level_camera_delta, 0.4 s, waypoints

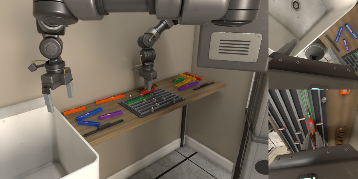R 71 537 1218, 1 100 0, -63 0 78, 17. L -282 372 739, 0 100 0, 33 0 94, 110. Base. Camera 597, -1 41 91, 100 2 0

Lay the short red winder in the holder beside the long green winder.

R443500423501503500494 L500500500 B500500500
